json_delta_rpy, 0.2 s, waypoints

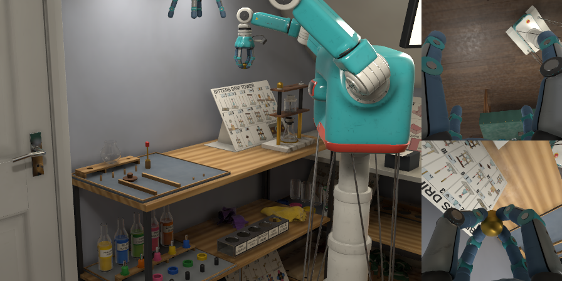R 381 -631 1232, 1 1 -100, 48 88 1, 20, tips 0 -16 123, 16 0 123, 0 17 123, -17 0 123. L 503 238 1467, 0 0 -100, -1 -100 0, 126, tips 0 73 123, 73 0 123, 0 -73 123, -73 0 123. Base. Camera 350 1819 1493, 7 -97 -24, -100 -7 0

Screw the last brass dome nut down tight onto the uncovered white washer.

{"right": {"position": {"x": 0.9, "y": -0.2, "z": -0.3}, "rotation": {"roll": 0.0, "pitch": 0.1, "yaw": 0.0}, "grip": 0.04, "thumb": {"thumb_x": 0.0, "thumb_y": 12.9, "thumb_z": -6.3}, "index": {"index_x": -16.9, "index_y": 2.0, "index_z": -8.2}, "middle": {"middle_x": -2.0, "middle_y": -18.0, "middle_z": -9.0}, "ring": {"ring_x": 14.1, "ring_y": 2.0, "ring_z": -6.4}}, "left": {"position": {"x": 1.1, "y": -0.4, "z": -0.4}, "middle": {"middle_x": 0.0, "middle_y": -0.1, "middle_z": 0.0}}, "base": {"forward": -13.1, "left": 4.8, "turn_left": -5.7}}
